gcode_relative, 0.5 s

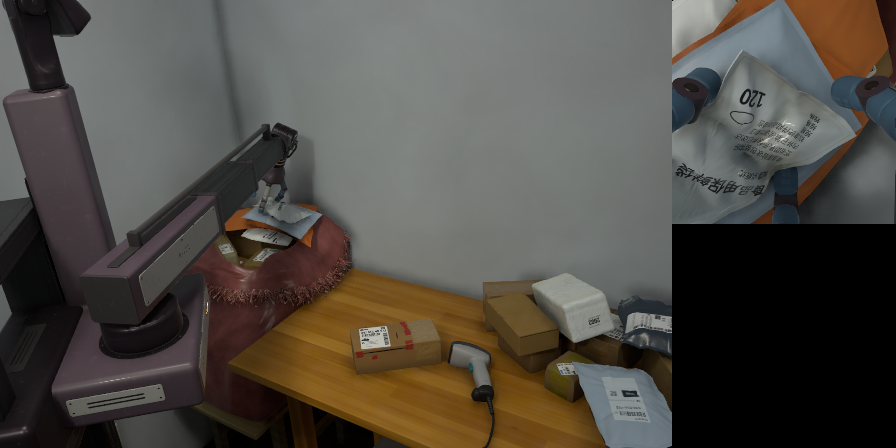R 299 879 281, -36 30 -88, 23 95 23, 77, tips 0 -50 149, 35 20 149, -42 26 150. Camera 308 -1003 989, 11 91 -40, 98 -16 -10

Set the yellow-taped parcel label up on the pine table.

G91 G1 X0.0 Y0.0 Z0.0 A0.0 B0.0 C0.0 S131.8
M100 (thumb) 0.0 -14.4 -1.1
M100 (index) 18.8 11.8 -2.4
M100 (middle) -14.4 8.2 -3.5
